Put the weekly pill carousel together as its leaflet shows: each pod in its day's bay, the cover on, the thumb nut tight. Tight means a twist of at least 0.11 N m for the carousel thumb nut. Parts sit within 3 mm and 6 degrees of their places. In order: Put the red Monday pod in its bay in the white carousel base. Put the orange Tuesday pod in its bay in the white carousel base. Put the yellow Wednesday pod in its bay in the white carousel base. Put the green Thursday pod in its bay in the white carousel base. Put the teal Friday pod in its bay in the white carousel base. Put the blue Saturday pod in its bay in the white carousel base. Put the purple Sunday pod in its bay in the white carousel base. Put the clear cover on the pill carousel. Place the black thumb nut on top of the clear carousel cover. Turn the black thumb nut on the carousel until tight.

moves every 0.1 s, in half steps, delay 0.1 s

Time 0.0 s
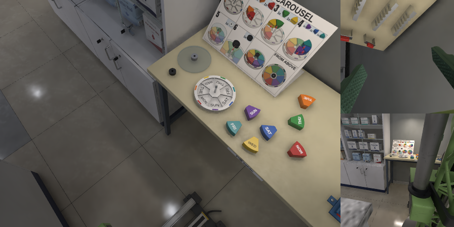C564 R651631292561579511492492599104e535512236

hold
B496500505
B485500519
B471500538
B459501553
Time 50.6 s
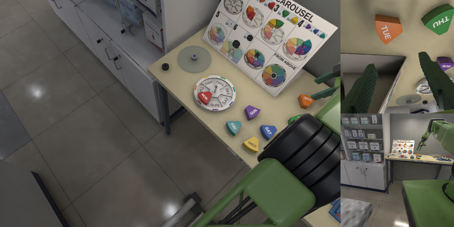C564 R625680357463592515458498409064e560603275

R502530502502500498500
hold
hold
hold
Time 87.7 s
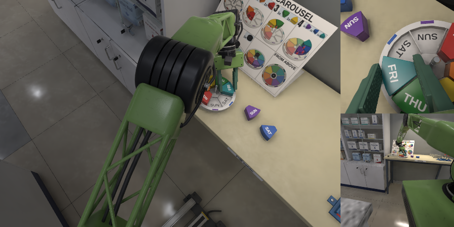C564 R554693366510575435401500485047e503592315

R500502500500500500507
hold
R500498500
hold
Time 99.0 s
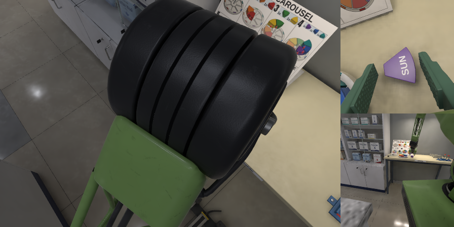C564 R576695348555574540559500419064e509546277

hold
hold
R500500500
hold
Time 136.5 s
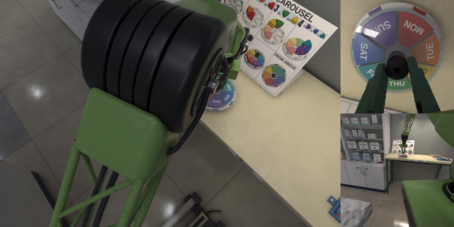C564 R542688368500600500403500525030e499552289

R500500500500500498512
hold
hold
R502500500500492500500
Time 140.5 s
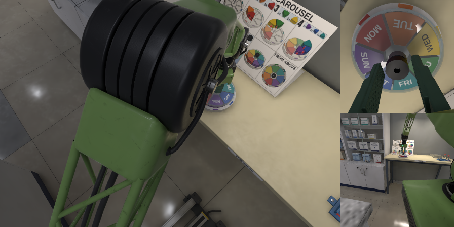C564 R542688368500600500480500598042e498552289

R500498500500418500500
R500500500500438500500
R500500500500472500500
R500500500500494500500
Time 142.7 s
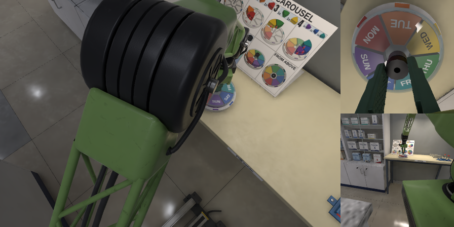C564 R542688368500600500502500600030e498552289

R500502500502584500500
R500502500502584500500
R500502500502584500500
R500502500502584500500
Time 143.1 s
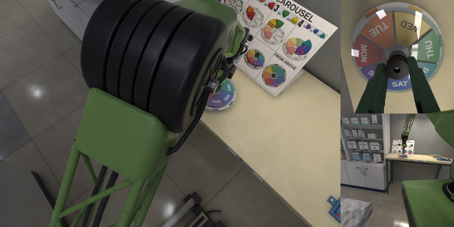C564 R542688368500600500560500580030e498552289

R500502500502586500500
R500502500502586500500
R500502500500584498500
R500502500500584498500
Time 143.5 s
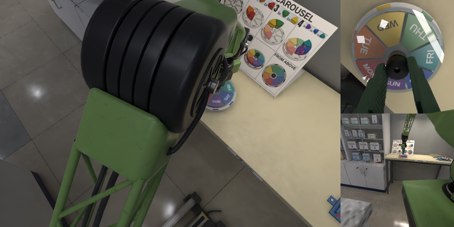C564 R542688368500600500596500529030e499552289

R500502502500584500500
R500502500502584498500
R500502500502584498500
R500502500500584500500
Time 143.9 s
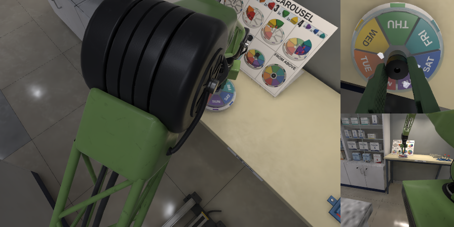C564 R542688368500600500595500468030e498552289

R500502500500584500500
R500502502500584500500
R500502502500584500500
R500502500500584500500
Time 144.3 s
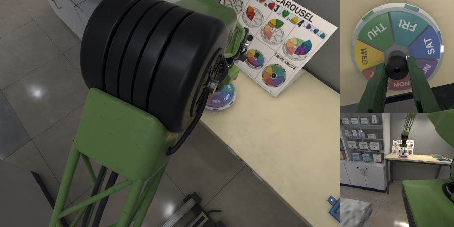C564 R542688368500600500552500414030e498552289

R500502500500584500500
R500502500500584500500
R500502500500586500500
R500502500500586500500
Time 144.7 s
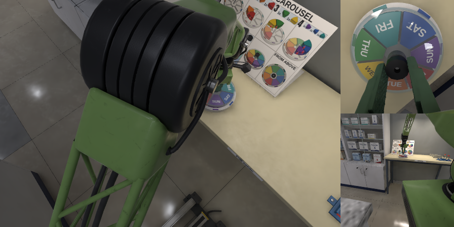C564 R542688368500600500492500400030e498552289

R500502500500584500500
R500502500500584500500
R500502500500584500500
R500502500502584500500
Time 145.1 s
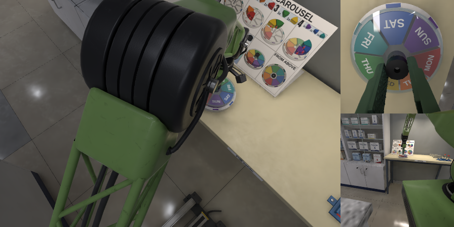C564 R542688368500600500441500419030e498552289

R502502500502584500500
R502502500500584500500
R500502500500584500500
R500502500500584498500
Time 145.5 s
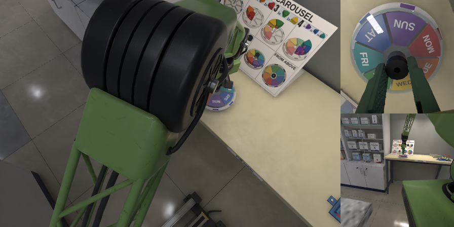C564 R542688368500600500403500477030e499552289

R500502500500582498500
R500502500500556500500
R500502500500524498500
hold
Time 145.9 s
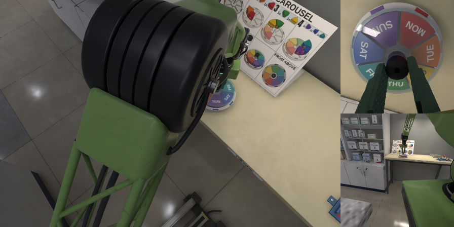C564 R542688368500600500403500523030e499552289

hold
R500502500500498498515
R500502500500498498512
hold
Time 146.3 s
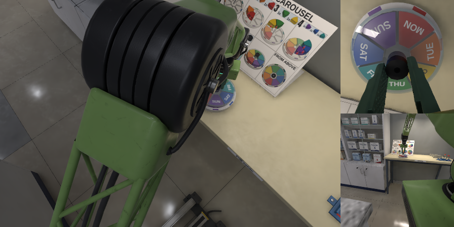C564 R542688368500600500403500526030e499552289

R500498500500500500500
R502498500500498500500
R502500500500472500500
R500500500500440500500
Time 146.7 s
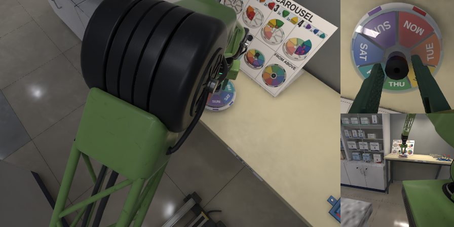C564 R542688368500600500403500525042e498552289

R500500500500422500500
R500500500500418500500
R500500500500418500500
R500500500500418500500
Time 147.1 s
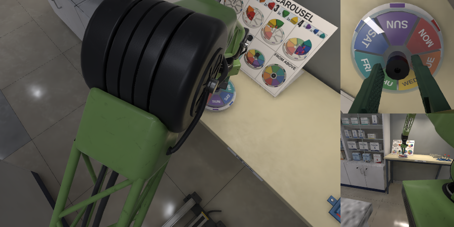C564 R542688368500600500403500474042e498552289

R500500500500420500500
R500500500500420500500
R500500500500418500500
R500500500500418500500
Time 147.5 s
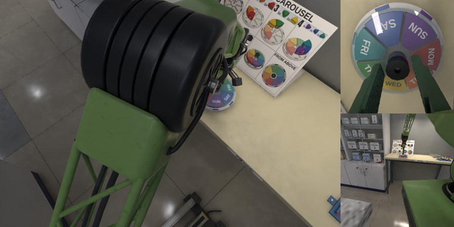C564 R542688368500600500435501424042e498552289

R500500500500418500500
R500500500498418500500
R500500500498418500500
R498500500500418500500
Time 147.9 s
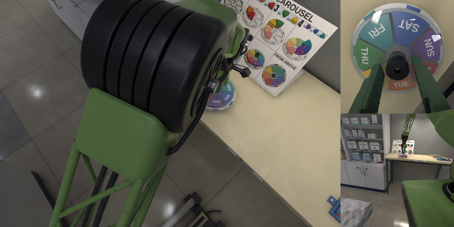C564 R542688368500600500490500400042e499552289

R500498500500418500500
R500498500500420500500
R500502500500420500500
R500500500500418500500
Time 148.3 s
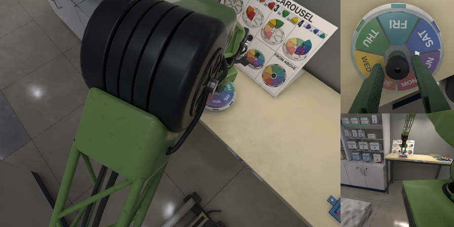C564 R542688368500600500555500416042e498552289

R500500500500418500500
R500500500500418500500
R500500500500426500500
R500500500500456500500
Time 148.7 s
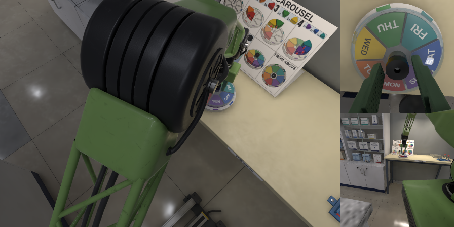C564 R542688368500600500590500456042e498552289

R500500500500484500500
hold
R500500500
R500500500500502500460
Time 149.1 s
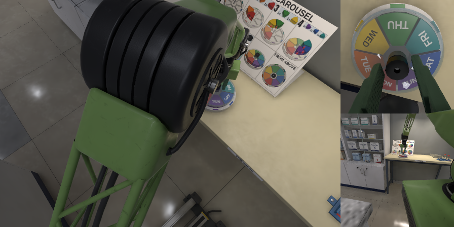C564 R542688368500600500597500475042e498552289

R500500500500502500460
R500500500500500500462
hold
hold
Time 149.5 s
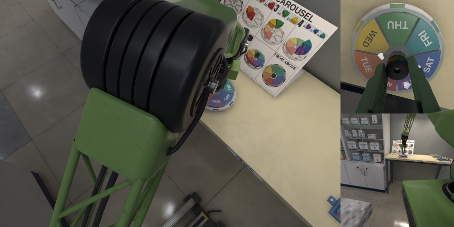C564 R542688368500600500597500475030e498552289

hold
R500500500500508500500
R500500500500538500500
R500502500500568500500
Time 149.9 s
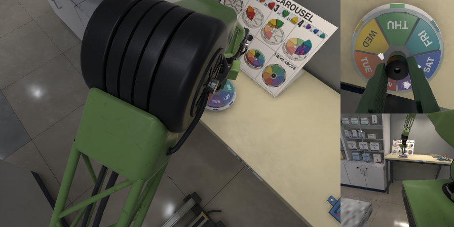C564 R542688368500600500595500469030e498552289

R500504500500580500500
R500504500500582500500
R500504500500582500500
R500504500500582500500
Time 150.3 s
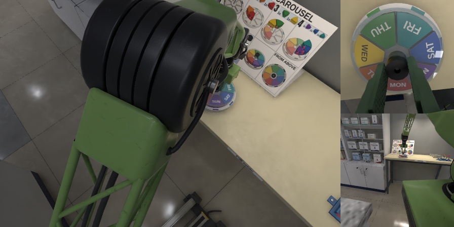C564 R542688368500600500568500427030e498552289

R500506500500584500500
R500506500500584500500
R500506500500582500500
R500504500500582500500
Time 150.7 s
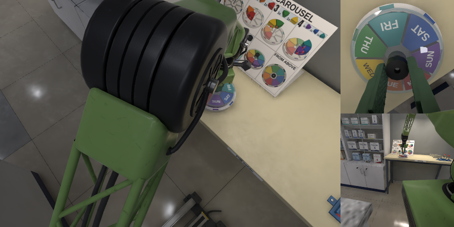C564 R542688368500600500513500401030e498552289

R500504500500582500500
R500504500500584500500
R500506500502584500500
R500506502502576500500
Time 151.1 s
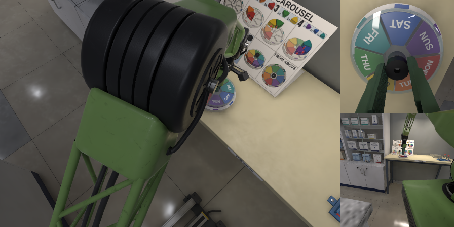C564 R542688368500600500454500411030e499552289

R500506502500570500500
R500506502502562500500
R500506502502552500500
R500506502500532500500
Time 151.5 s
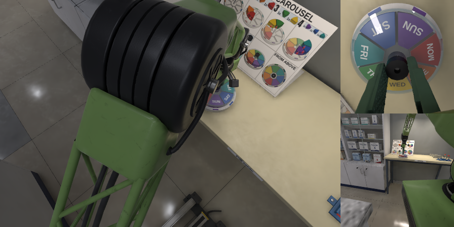C564 R542688368500600500417500445030e499552289

hold
hold
R500500500500500500500
hold
hold
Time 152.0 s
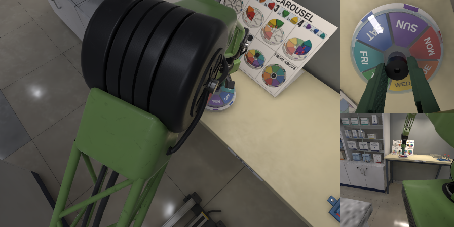C564 R542688368500600500410500456030e498552289

hold
R500500500500500500516
hold
hold
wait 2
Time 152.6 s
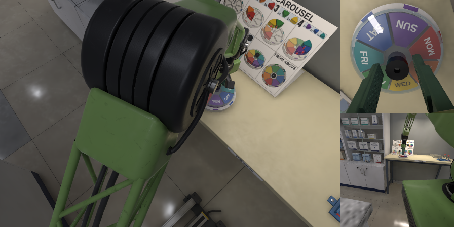C564 R542688368500600500410500456046e498552289

hold
R500482500502502500500
R498460500504502497500
R495432491515500492500
R489418483526500486500
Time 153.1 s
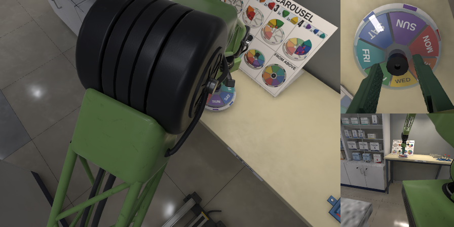C564 R542684368501600501410501457046e497549287

R486414474536500483500
R484426474539500480500
R484436472539500478500
R484436472539500478500
